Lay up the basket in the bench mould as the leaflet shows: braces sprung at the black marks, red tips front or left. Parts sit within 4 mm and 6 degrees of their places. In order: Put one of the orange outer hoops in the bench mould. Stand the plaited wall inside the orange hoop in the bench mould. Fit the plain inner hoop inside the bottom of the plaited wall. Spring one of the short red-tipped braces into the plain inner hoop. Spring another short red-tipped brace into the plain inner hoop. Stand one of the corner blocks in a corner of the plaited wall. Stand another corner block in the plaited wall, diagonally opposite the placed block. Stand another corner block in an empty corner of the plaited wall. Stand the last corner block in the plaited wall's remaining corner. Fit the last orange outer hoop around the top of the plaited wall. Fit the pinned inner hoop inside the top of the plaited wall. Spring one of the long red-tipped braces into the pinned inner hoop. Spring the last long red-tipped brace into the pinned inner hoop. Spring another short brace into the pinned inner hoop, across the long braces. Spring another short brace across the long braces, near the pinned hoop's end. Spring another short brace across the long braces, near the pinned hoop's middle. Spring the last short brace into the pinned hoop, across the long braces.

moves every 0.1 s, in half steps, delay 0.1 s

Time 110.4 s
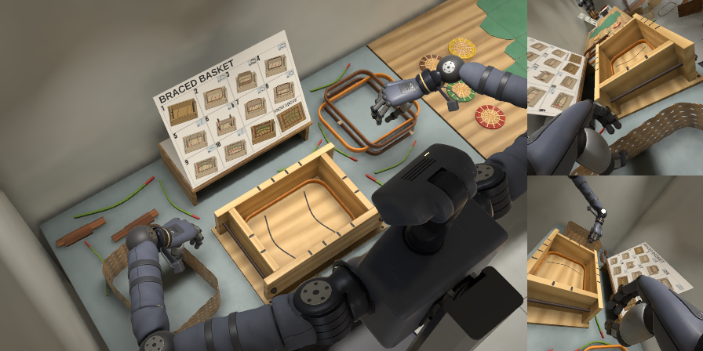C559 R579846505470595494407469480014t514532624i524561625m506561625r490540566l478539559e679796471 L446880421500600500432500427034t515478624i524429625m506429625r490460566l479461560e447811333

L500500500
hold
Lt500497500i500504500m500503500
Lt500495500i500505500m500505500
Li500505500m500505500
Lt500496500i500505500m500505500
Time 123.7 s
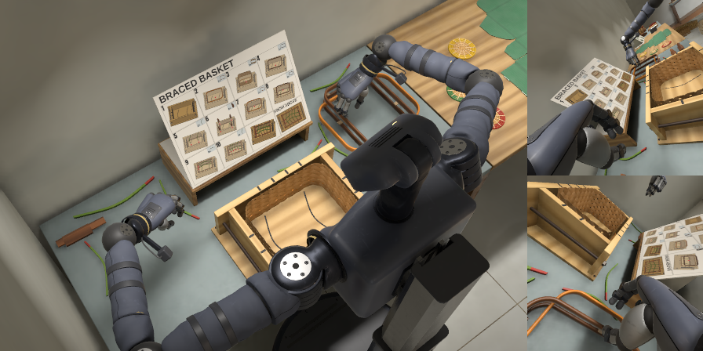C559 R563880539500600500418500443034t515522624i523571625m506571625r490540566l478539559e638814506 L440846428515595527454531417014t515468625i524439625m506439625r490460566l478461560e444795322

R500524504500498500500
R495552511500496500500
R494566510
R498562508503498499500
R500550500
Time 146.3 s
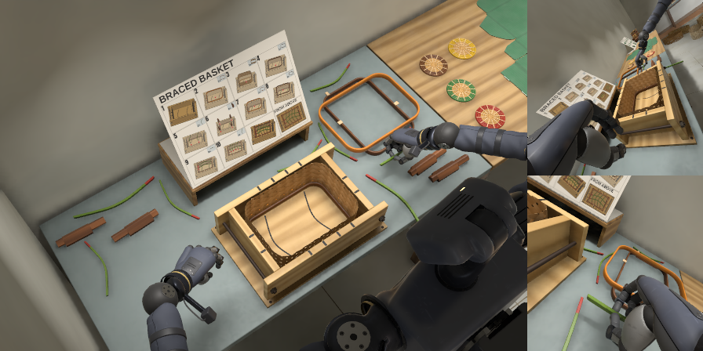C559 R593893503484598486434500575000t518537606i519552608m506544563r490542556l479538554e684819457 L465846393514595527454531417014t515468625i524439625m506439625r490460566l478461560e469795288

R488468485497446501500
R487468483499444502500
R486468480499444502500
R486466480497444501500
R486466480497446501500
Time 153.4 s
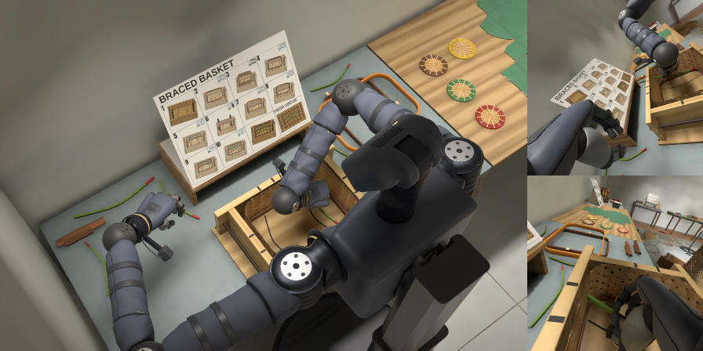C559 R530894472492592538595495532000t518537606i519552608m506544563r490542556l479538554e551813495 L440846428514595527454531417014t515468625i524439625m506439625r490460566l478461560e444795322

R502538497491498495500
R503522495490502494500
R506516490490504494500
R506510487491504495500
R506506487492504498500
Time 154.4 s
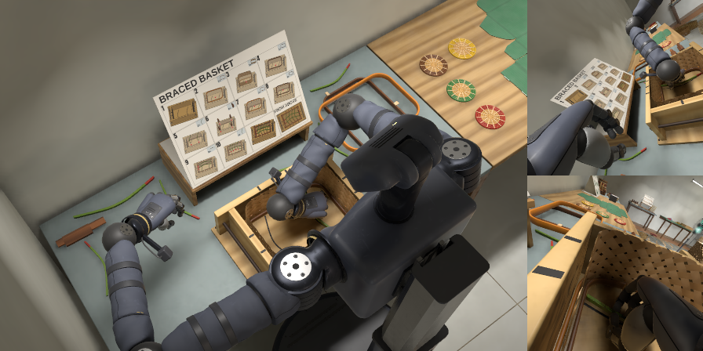C559 R531907469501597526595491530000t518537606i519552608m506544563r490542556l479538554e553822493 L440846428515595527454531417014t515468625i524439625m507439625r490460566l478461560e444795322

R500514500490498494500
R497508505493498496500
R494504510497498498500
R494502510498498499500
R496504507
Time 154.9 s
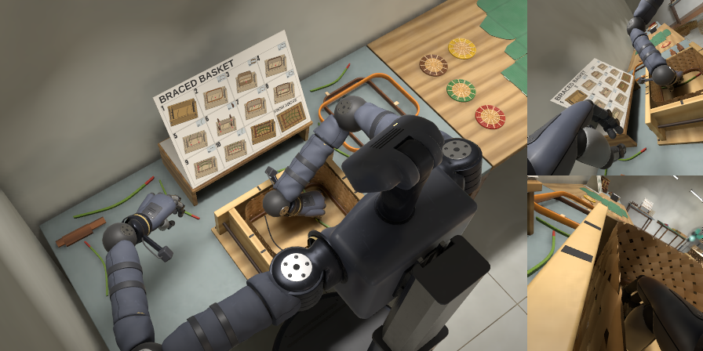C559 R531910470506598518594488532000t518538605i520552607m506544563r490542556l479538554e553824492 L440846428514595527454531417014t515468625i524439625m506439625r490460566l478461560e444795322

hold
R501504503500500500500
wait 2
Rt501509495i501492495l500500501
Rt500499500i500499500l500500501
Rt500498500i499501500l501500500
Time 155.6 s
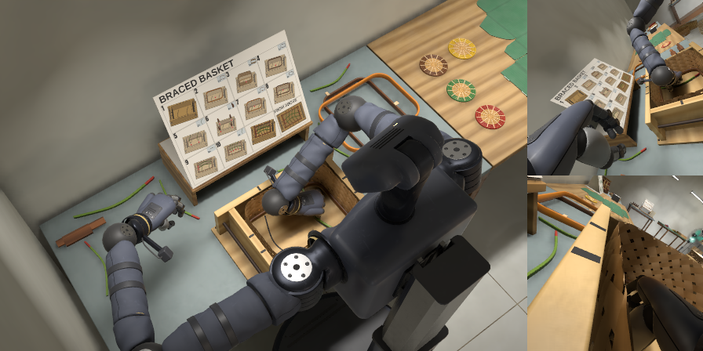C559 R530910470507598518594488532000t518538605i522552608m506544563r490542556l479538554e553824492 L440846428514595527454531417014t515468625i524439625m506439625r490460566l478461560e444795322

R498504503t500497501i498502500l501500500
Rt500496501i499503500
Rt500493502i499508500m500499503r500499502l500500501
Rt500492503i499508500m500500506r501497503l500501503
Rt500491504i499505500m500500506r500499506
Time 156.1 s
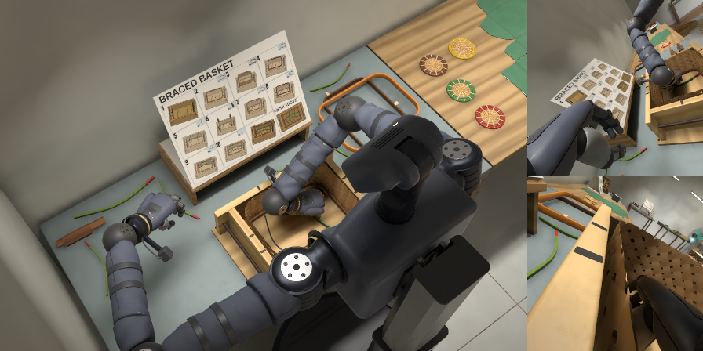C559 R530910470507598518594488532002t518535604i519559608m506544565r490541557l479538555e553824492 L440846428514595527454531417014t515468625i524439625m506439625r490460566l478461560e444795322

Rt499492503m500500506l501500502
Rt499492503m500500505r500500503l501500502
R499504502t499492503m500500504r500500502
Rr500500502
R497496501t499493503r500500502l500501501
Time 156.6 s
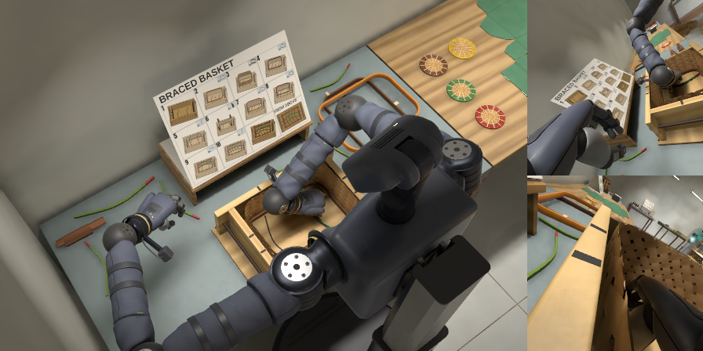C559 R531910471506598517594488532008t518530605i518562608m506544573r490540563l479538558e554823493 L440846428514595527454531417014t515468625i524439625m506439625r490460566l478461560e444795322

R498482499r500500502
R488478500r500500502
R467488501t501505499e491508488
R465504500t501508499e494526480
R482518498e500530484
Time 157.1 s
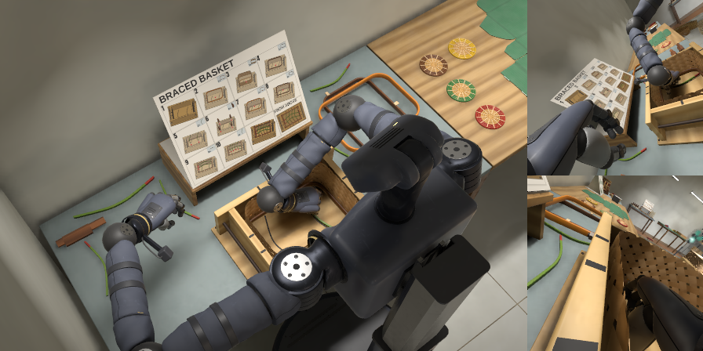C559 R526907471507598517594488532011t517526607i518562608m506544574r490540566l479539559e553823492 L440846428514595527454531417014t515468625i524439625m506439625r490460566l478461560e444795322

R496518500e504522490
R500510500t500502499
hold
hold
hold
Ri499499502
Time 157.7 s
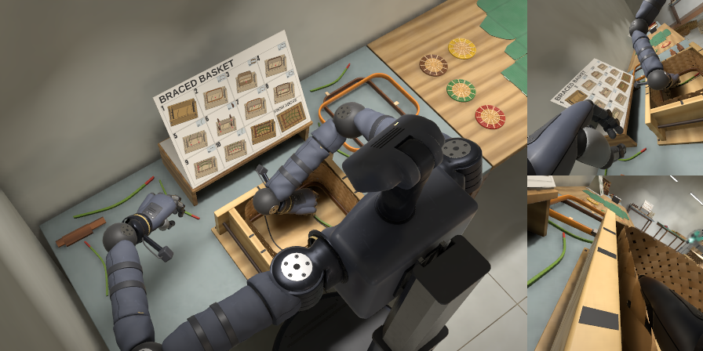C559 R525909470507598518594487532005t518533606i518562607m506544574r490540566l479539559e553827490 L440846428514595527454531417014t515468625i524439625m506439625r490460566l478461560e444795322

R500496500t500497500i499502502
R500478500
R499448502i499503501e496460518
R500418500i500501500e488430523
R502402501i500500499e485406524
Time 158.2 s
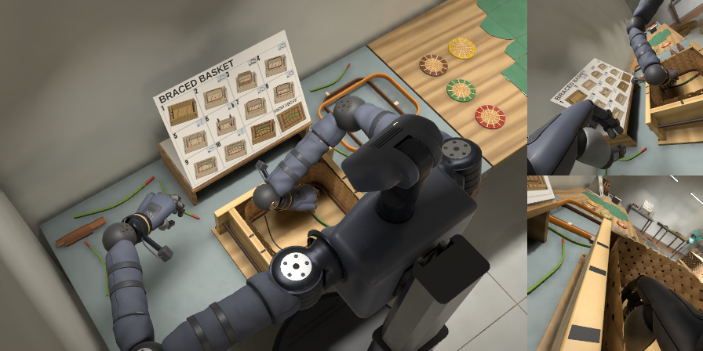C559 R524901471506598518594488532009t518530606i517564609m506544574r490540566l479539559e553823492 L440846428515595527454531417014t515468625i524439625m506439625r490460566l478461560e444795322

R502400501e489410519
R502400501e492408514
R502400501e496414510
R504410505500512500500e504422512
R511432509500532500500e513434510
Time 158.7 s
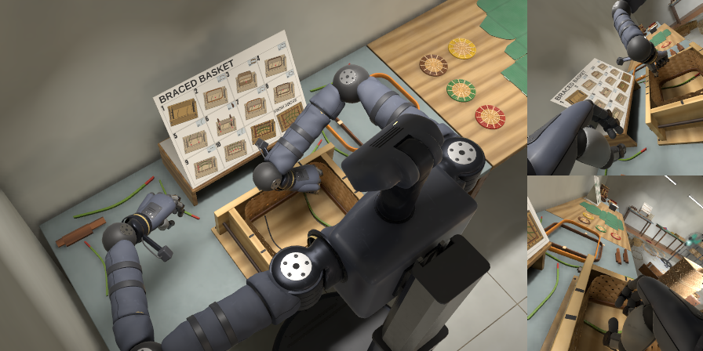C559 R525874471506598518594488532009t518530606i518564608m506544574r490540566l479539559e551799497 L440846428515595527454531417014t515468625i524439625m506439625r490460566l478461560e444795322

R521456520500546500500e530458523 Le500504500
R533476534499552502500e553482537
R544490543499552502500
R549500546499552502500
R547500545501554503500
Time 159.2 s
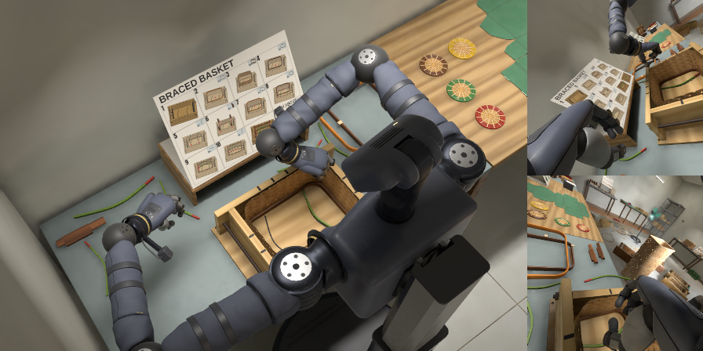C559 R533866478512598514599490489009t518530606i518564608m506544574r490540566l479539559e561789504 L440846428514595527454531417014t515468625i524439625m506439625r490460566l478461560e444795322

R546500544501554503500e580498535
R547500543501552503500e577494528
R548500544502552501500
R548502544502552501500
R547504545502552501500
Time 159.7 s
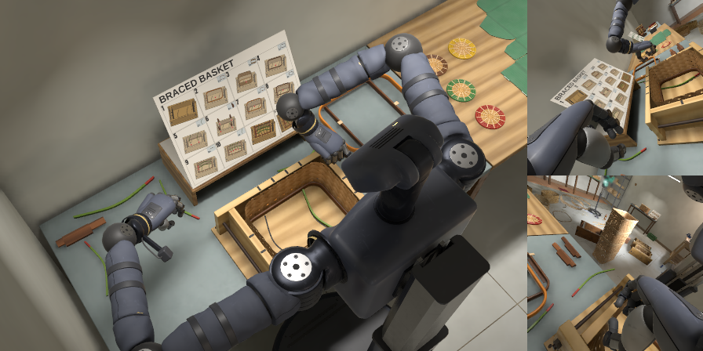C559 R545866490515599508582492443009t518530606i518564608m506544574r490540566l479539559e582789513 L440846428515595527454531417014t515468625i524439625m506439625r490460566l478461560e444795322

R546510544502552501500
R545518542502552501500
R543526540502552501500
R540532538503552502500
R537538535503552502500
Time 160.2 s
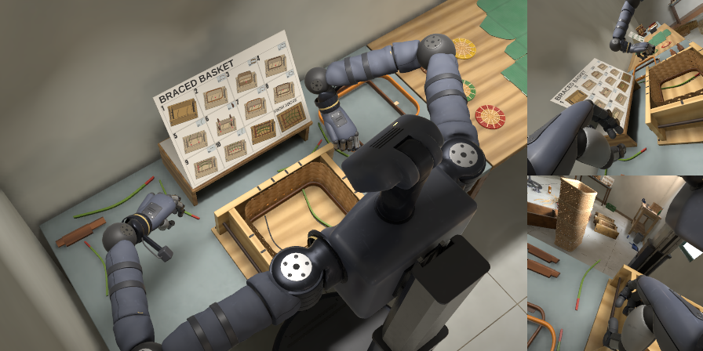C559 R557870501516599502546494411009t518530606i518564608m506544574r490540566l479539559e603792517 L440846428515595527454531417014t515468625i524439625m506439625r490460566l478461560e444795322

R535544531503552499500
R532548529503552499500e549520493
R526550530502552501500e542518493
R518552532503552502500
R511552532503552499500
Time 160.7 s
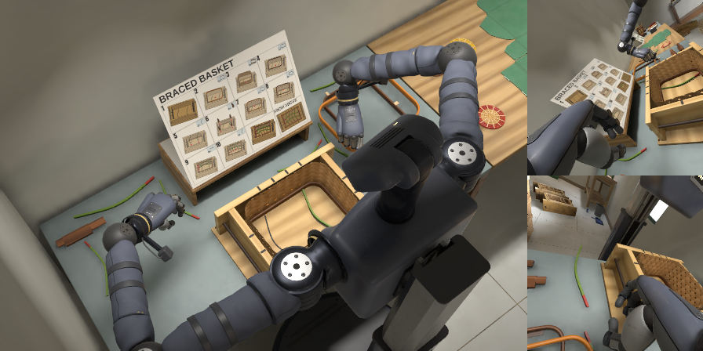C559 R566883510515599496498497400009t518530606i518564608m506544574r490540566l479539559e618798515 L440846428514595527454531417014t515468625i524439625m506439625r490460566l478461560e444795322

R494546534503552499500
R475540534503554499500
R460530532503552499500e491516499
R454522526503546499500e486510501
R463512518503534499500e490506501
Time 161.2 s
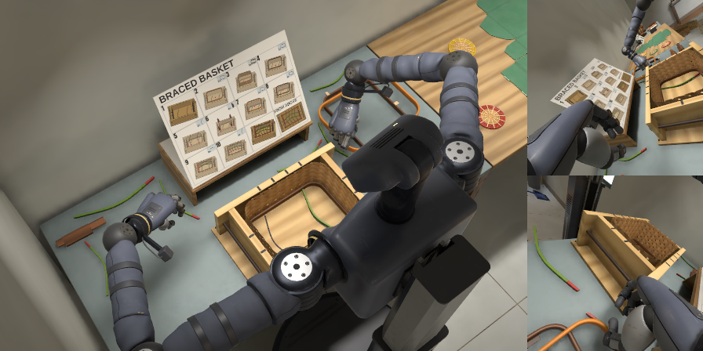C559 R560894518514599491451499413009t518530606i518564608m506544574r490540566l479539559e620805514 L440846428514595527454531417014t515468625i524439625m506439625r490460566l478461560e444795322

R483506508
R496500502
hold
hold
R501526498
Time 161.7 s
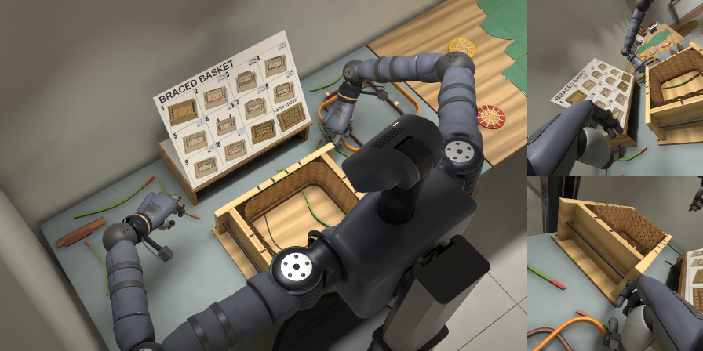C559 R557895520513599491442500418009t518530606i518564608m506544574r490540566l479539559e619806514 L440846428514595527454531417014t515468625i524439625m506439625r490460566l478461560e444795322

R500554496
R501568494
R501564498502498501500e477534495
R503554499t500500501e479526496
R501540498
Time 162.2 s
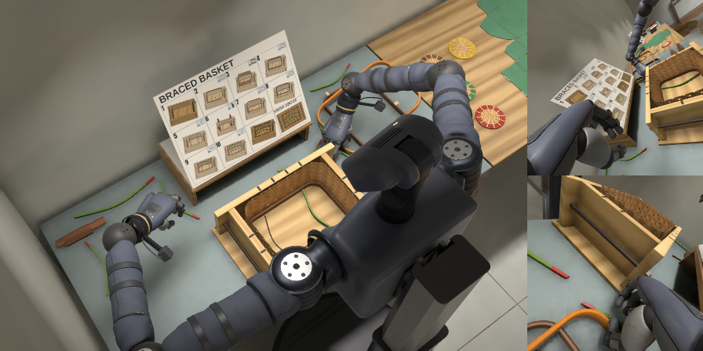C559 R557908519513599491443500418008t518531605i518564608m506544574r490540566l479539559e615813514 L440846428514595527454531417014t515468625i524439625m506439625r490460566l478461560e444795322

R504528498500500500500
R504520500t500495504
Rt499494505
Rt498493506
Rt499497507i501496500
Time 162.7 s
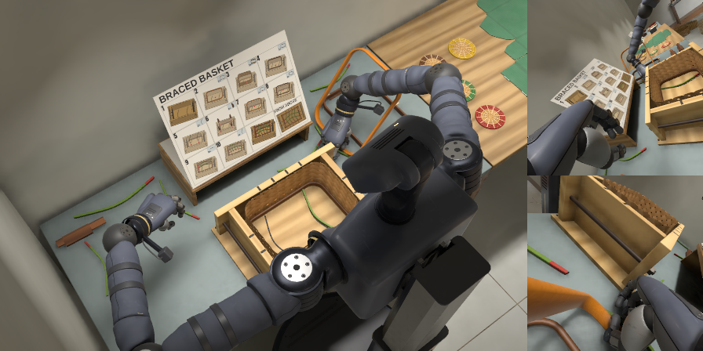C559 R556911519512599492443500418005t519534601i518564608m506544574r490540566l479539559e613815513 L440846427514595527454531417014t515468625i524439625m506439625r490460566l478461560e444795322

Rt499499505i501495500
hold
Rt499500504i500495500
Ri500495500
Rt499500505i500495500
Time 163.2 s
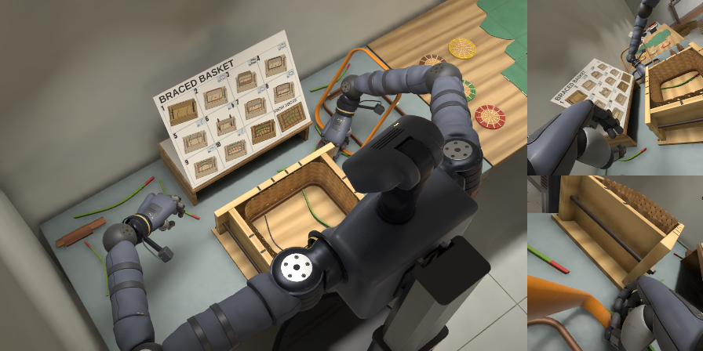C559 R556911520512599492443501418000t519537602i518558608m506544574r490540566l479539559e613815513 L440846427514595527454531417014t515468625i524439625m506439625r490460566l478461560e444795323

Rt499500505i501495500
Rt499500505i501495500
Rt499501505
hold
R501516494
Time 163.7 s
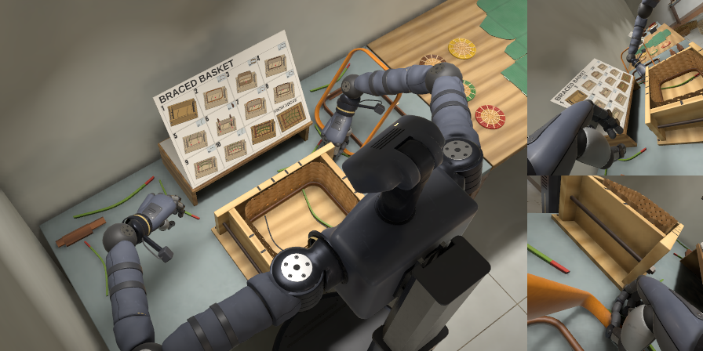C559 R557910520512599492442501418000t519539603i520551608m506544574r490540566l479539559e613815513 L440846427514595527454531417014t515468625i524439625m506439625r490460566l478461560e444795323

R501510494
R501500494t499496503i500499499
R501484494t500501501i501495497m500500499r500500499l500500499
R500470496t501508496i502489492m500500497r500500497l500500498
R500460500t502516491i503485488l501500497
R500462500t502515492i503487490m500500497r500500497l501501497
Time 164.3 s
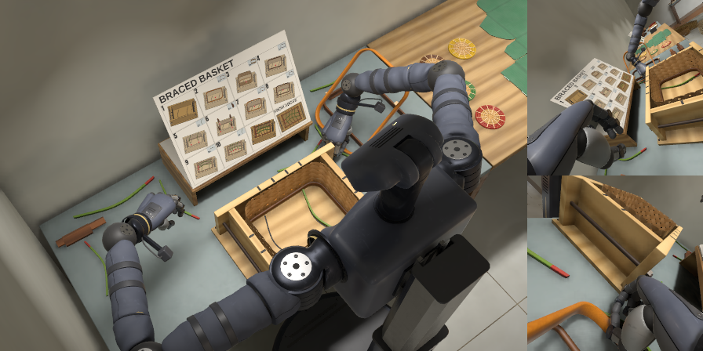C559 R557907519512599492443500418000t518538605i520549607m506544573r490540565l479539559e615813514 L440846428515595527454531417014t515468625i524439625m506439625r490460566l478461560e444795322

R500476500t501511495i502491494m500500497r500500497
Rt501506497i501495496m500500497r500500497l501500498
Rt500502500i500499499m500500497r500500497l500500498
Rt500501500i500500499m500500497r500500497l500500498
R504498498499502502500m500500497r500501498l500501498
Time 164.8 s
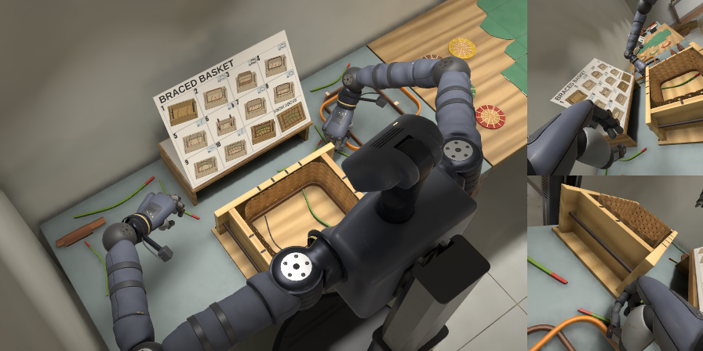C559 R557902519512599491443500418000t517538605i519550607m506544568r490540560l479540555e617810514 L440846428514595527454531417014t515468625i524439625m506439625r490460566l478461560e444795322

R523490486498510503500m500500499r500502500l500501499e535486496
R542476477498518508500m500500501l500500501e571476487
R552454476495526511500m500500502e600468474
R552432480494532513500i500498499r500500501e609464464
R537418490495534516500e601464458
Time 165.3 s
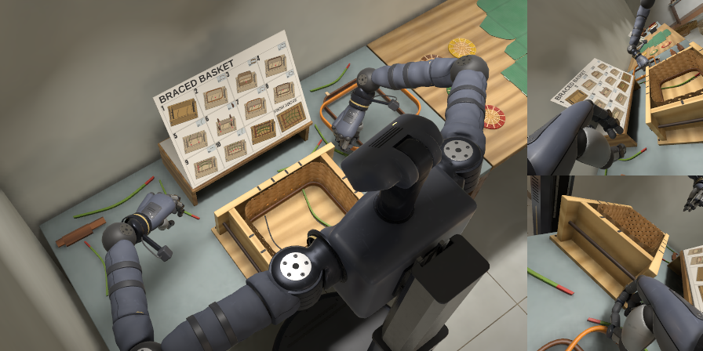C559 R564896515506599488433495426000t517538606i519551607m507544567r490542559l479540554e631806511 L440846428515595527454531417014t515468625i524439625m506439625r490460566l478461560e444795322

R518408504495536516500m500500501
R508406514496534514500
R501406517496534514500
R501408517498534515500
R501408517500534516500
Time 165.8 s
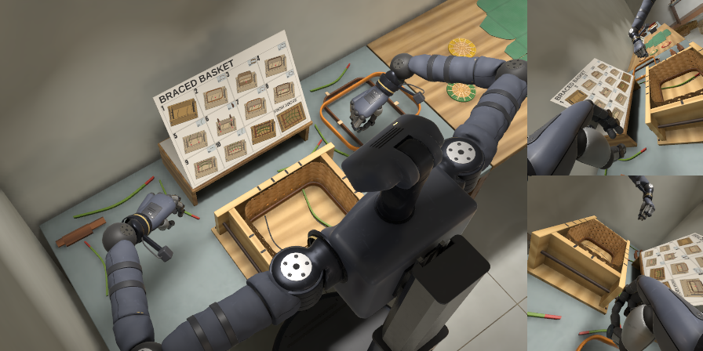C559 R568872516488598486415483451000t517538606i519550607m507544568r490542560l479540554e653798500 L440846428515595527454531417014t515468625i524439625m506439625r490460566l478461560e444795322

R498410518500534516500
R498416515501530514500
R497432512502526513500
R496448510502520508500
R499472506500510504500
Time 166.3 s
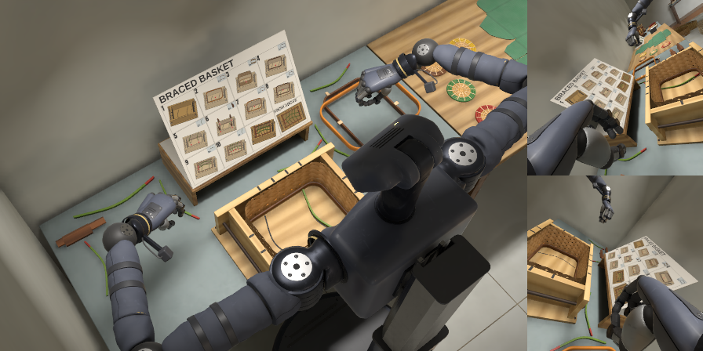C559 R567849521472596493407471477000t517538606i519550607m507544568r490542560l479540554e666795489 L440846428515595527454531417014t515468625i524439625m506439625r490460566l478461560e444795322

hold
hold
hold
hold
hold
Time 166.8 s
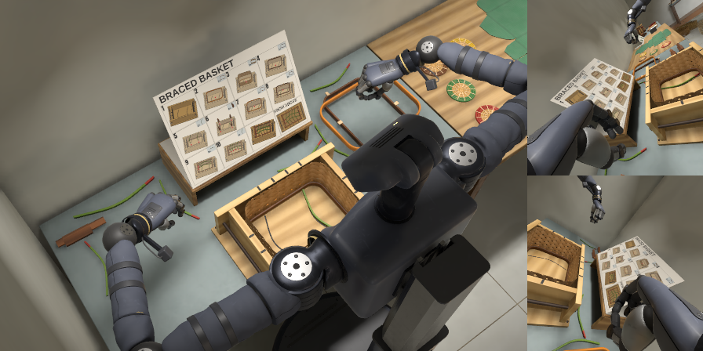C559 R567846522469595494407469481000t517538606i519550607m507544568r490542560l479540554e667795487 L440846428514595527454531417014t515468625i524439625m506439625r490460566l478461560e444795322

Lt500505501i500493502m499503498
Lt499518502i498479503m499514486
Lt500533501i496466501m499518468
Lt500535498i492466497m500512459
Lt501528496i495476495m500504469
Li496489496m501501484
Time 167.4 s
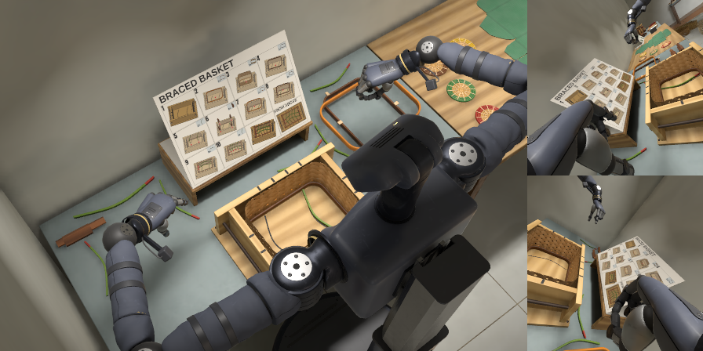C559 R567846522469595494407469481000t517538606i519550607m507544568r490542560l479540554e667795487 L440846428514595527454531417057t515501626i518401626m505457587r490460566l478461560e444795322

Lm501501494
Lm501500495
L499498502500502500500t500492501i499503500
L494492513500512507500t499485501i499511500
L491490527501526517500t500485498
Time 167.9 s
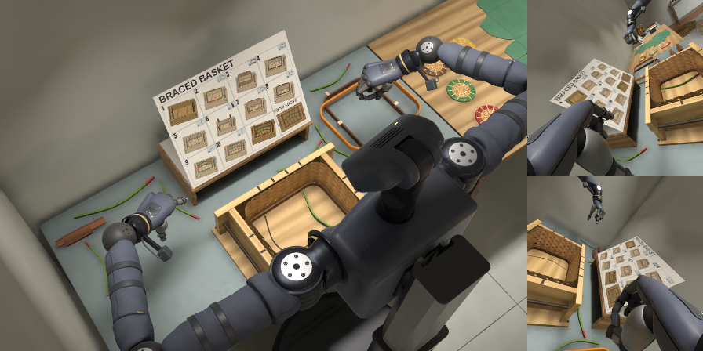C559 R567846522469595494407469481000t517538606i519550607m507544568r490542560l479540554e667795487 L440846428514595527453530417063t515507624i515402626m506457574r490460566l478461560e444795323

L485510544503536523500t500488493
L478534555503540523500t500488485i500508488
L475548560505540522500t501489485i501511482
L476552558509540524500t501488489i501510484
L477554556511540523500t501488495i501509492
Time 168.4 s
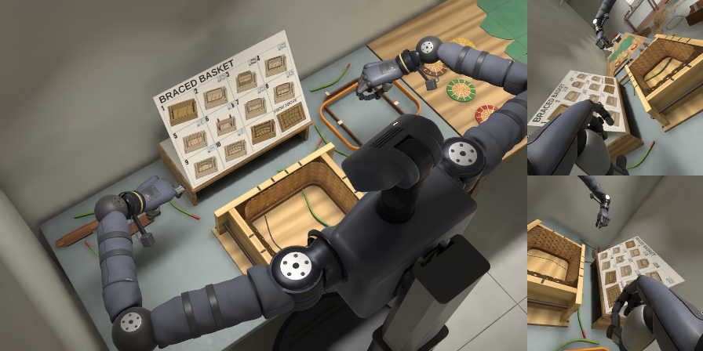C559 R567846522469595494407469481000t517538606i519550607m507544568r490542560l479540554e667795487 L434852441504596527423520440032t516485609i515421612m506457574r490460566l478461560e435797340

L478554555511540523500t501489498i501511498
L477556554514540523500t501490500i501512500e489524583
L477556554515542521500t500500499i500502499l501500499e496526580
L478558552517542518500t499506500i500502500l501500500e501526578
L477558549518540516500t500502500i500503500
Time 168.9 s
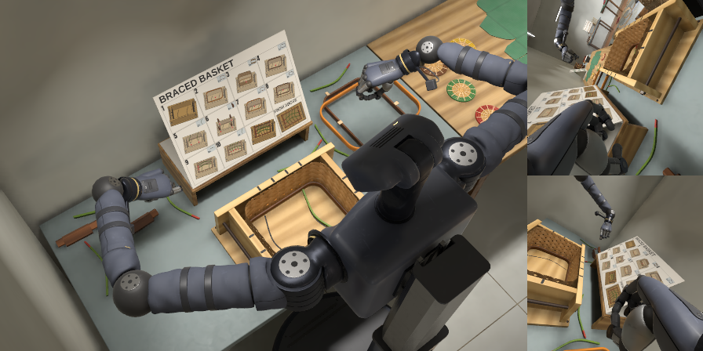C559 R567846522469595494407469481000t517538606i519550607m507544568r490542560l479540554e667795487 L428867456498592539403508476014t517473606i517432607m507457574r490460566l479461560e431804362

L483554536518534513500
L490550520516528512500t501496500
L496530507509516508500t501495500i500501500
L499510502t500495498i501505498m500500499l500500499
Lt500499500i500501500m499500500l500499500
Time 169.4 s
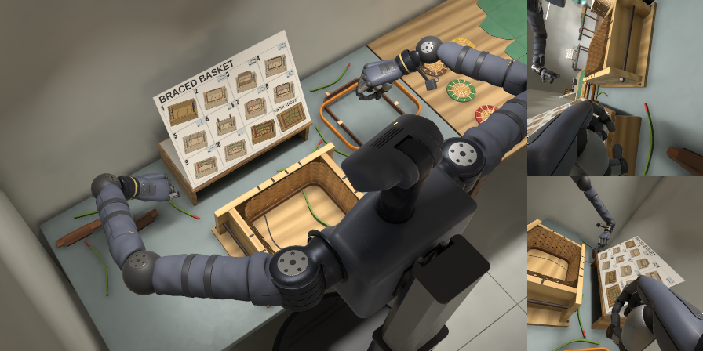C559 R567846522469595494407469481000t517538606i519550607m507544568r490542560l479540554e667795487 L425879463501587550400500501011t517472607i518436608m507457574r490460566l479461560e433812377

L500500500500500500500t500499499i500503499l500500499
Lt500500501i499498501m500500501l500500501
Ll500501500
Ll501500500
Li500499500 B508500500
B523500500
B535500500
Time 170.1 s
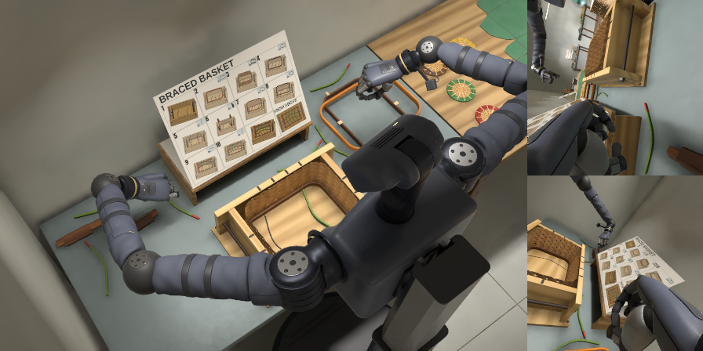C559 R567846522469595494407469481000t517538606i519550607m507544568r490542560l479540554e666795488 L424878464500587550400500501008t517470606i518436608m506457574r490460566l479461560e433812378

B537500500
B529500499
B515500499
hold
R512492484
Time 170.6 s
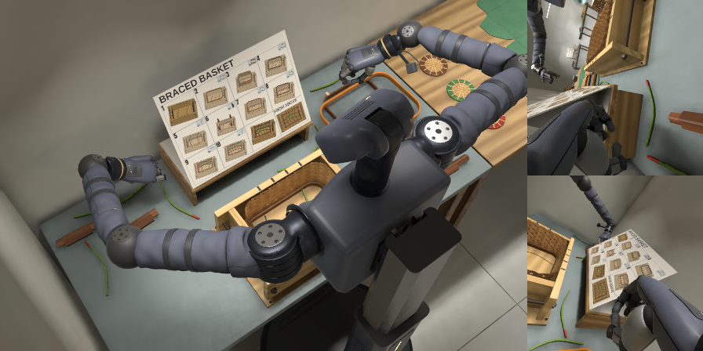C559 R556847537470595493407469481000t517538606i519550607m507544568r490542560l479540554e657795500 L414880478501587549400501501009t517470606i518436608m506457574r490460566l479461560e424812390

hold
hold
hold
hold
hold
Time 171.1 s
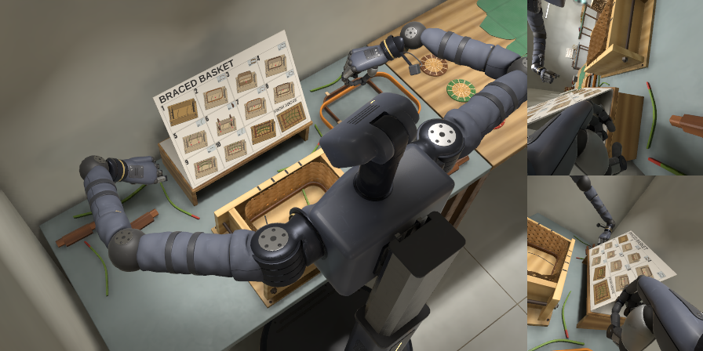C559 R558846535470595494407469481000t517538606i519550607m507544568r490542560l479540554e657795500 L415879477501587550400500501009t517470606i518436608m506457574r490460566l479461560e424812390

hold
hold
hold
R499512502e500510500 L499512502e500510500
R500526500e500526500 L500526500e500526500
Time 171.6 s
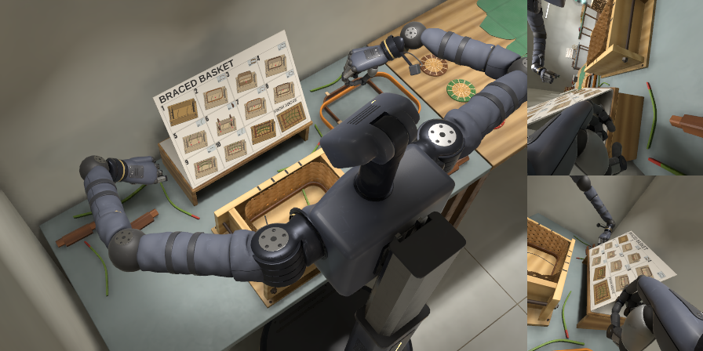C559 R558846535469595494407469481000t517538606i519550607m507544568r490542560l479540554e657795500 L415879476501587550400500501009t517470606i518436608m506457574r490460566l479461560e424812390

R501540498e499540502 L501540498e502540501
R500548500e499544502 L500550500e502546501
R500552500e499544502 L500552500e501548503
R499546502e500542500 L500546500e500544500
R500532500e501540498 L500532500e499538497
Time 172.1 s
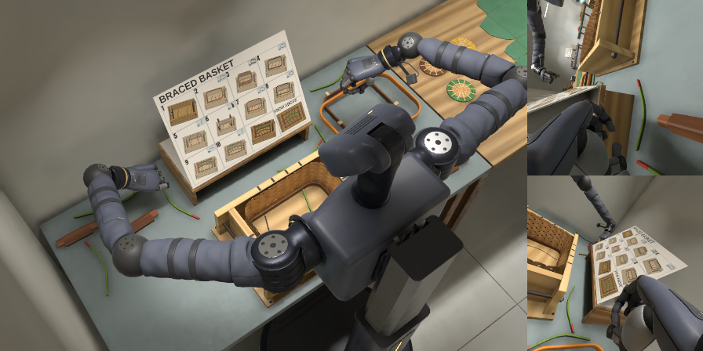C559 R558857534470595493407469481000t517538606i519550607m507544568r490542560l479540554e657804500 L415890476501587550400500501009t517470606i518436608m506457574r490460566l479461560e424822391

R500514500e501528498 Le498522496
hold
hold
hold
hold
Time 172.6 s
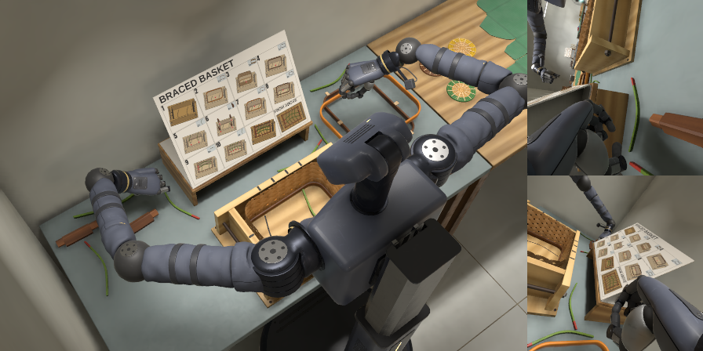C559 R558861535469595494407469481000t517538606i519550607m507544568r490542560l479540554e657810500 L415894476501587550400500501009t517470606i518436608m506457574r490460566l479461560e424827390

L520524513
L536548525500502500500
L538566523
L523570516500502500500
L510562506
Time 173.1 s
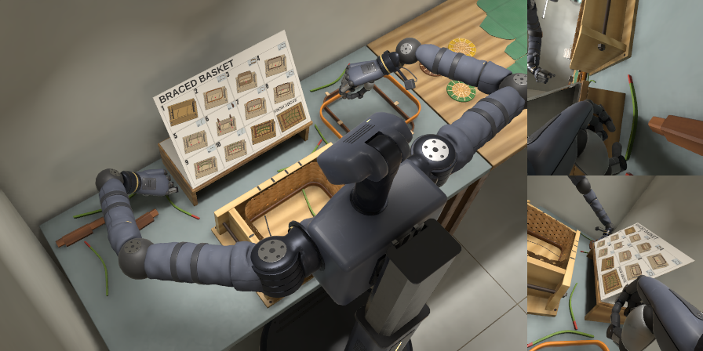C559 R558861535469595494407469481000t517538606i519550607m507544568r490542560l479540554e657810500 L421902480501587550400500502009t517470606i518436608m506457574r490460566l479461560e425832394

L502546501e510518518
L500524500
hold
L501504498
hold
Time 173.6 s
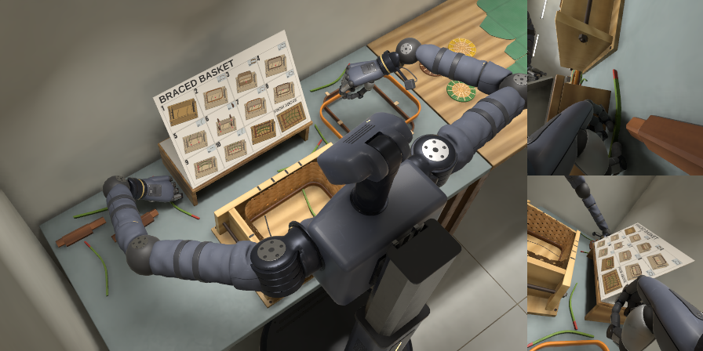C559 R558861535469595494407469481000t517538606i519550607m507544568r490542560l479540554e657810500 L422912481501587550400500502008t517470606i518436607m506457574r490460566l479461560e428836398

Lt500496500i500503501
Lt500495500i500504501
hold
Li500505500
Li500505500
R498500499 Lt500499500
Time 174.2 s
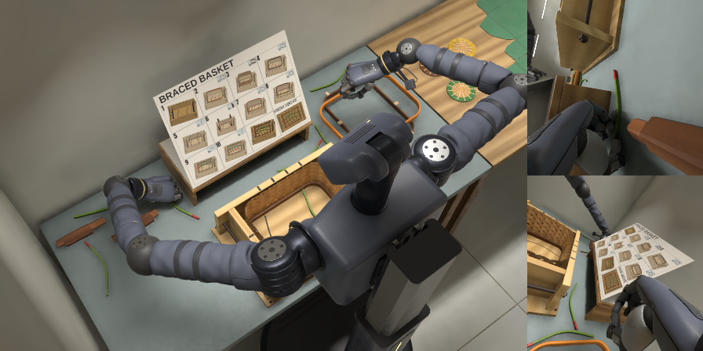C559 R558861535469595494407469481000t517538606i519550607m507544568r490542560l479540554e657810500 L423912481502587550400500503002t517465606i518440607m506457574r490460566l479461560e428836398

Lt500498500i500504500
Lt500497500i500504501
Li500504501
Lt501499499i500502499
Lt502492495i502508495m500500497r500499498l500500498
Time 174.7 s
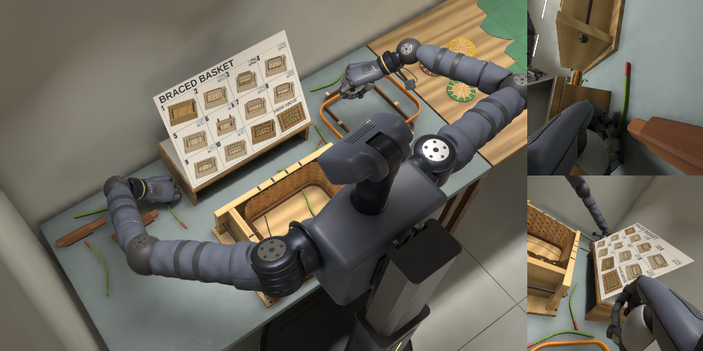C559 R558861534469595494407469481000t517538606i519550607m507544568r490542560l479540554e657810500 L423912481502587550400500502000t517463607i519445608m506457574r490460566l479461560e428836398

Lt503485490i503513490r500500497l500500497
L498502499t502484490i503514491m500500497r500500497
L498496499t502484490i502515491m500500497r500500497l501500497
L495484497i503515491m500500497r500500497
L484470488t502485491i502514492m500500497l501499498
